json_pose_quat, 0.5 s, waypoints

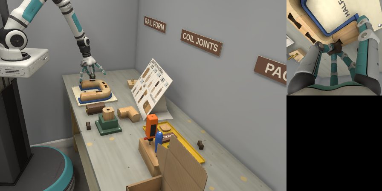R 420 320 891, 22 0 -98, -37 93 -8, 10, tips 0 -14 146, 89 -29 145, 7 10 146, -8 10 146, -89 -29 145. Base. Camera 706 -1211 1520, 6 89 -45, 100 -3 7
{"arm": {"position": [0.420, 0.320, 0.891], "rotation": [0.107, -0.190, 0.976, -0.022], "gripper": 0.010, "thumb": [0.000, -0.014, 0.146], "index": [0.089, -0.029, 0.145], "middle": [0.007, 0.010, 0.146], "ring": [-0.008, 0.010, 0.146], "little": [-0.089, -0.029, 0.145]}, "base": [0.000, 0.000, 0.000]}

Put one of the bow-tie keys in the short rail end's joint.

{"arm": {"position": [0.419, 0.321, 0.885], "rotation": [0.133, -0.198, 0.971, 0.027], "gripper": 0.000, "thumb": [0.000, 0.000, 0.137], "middle": [0.010, -0.003, 0.140], "ring": [-0.010, -0.003, 0.140]}}
